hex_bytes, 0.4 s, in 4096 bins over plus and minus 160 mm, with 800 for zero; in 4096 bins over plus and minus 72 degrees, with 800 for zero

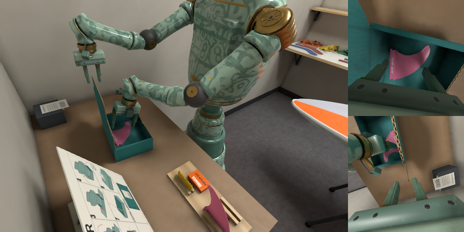R -318 398 718, 1 100 -4, -87 -1 -49, 34. L -196 595 651, -25 96 -14, 84 28 47, 90. Base. Camera 1422, 5 62 78, 100 -8 0

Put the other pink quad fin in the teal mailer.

800800800800800800B087767D359A74F8017FF2EA800800800
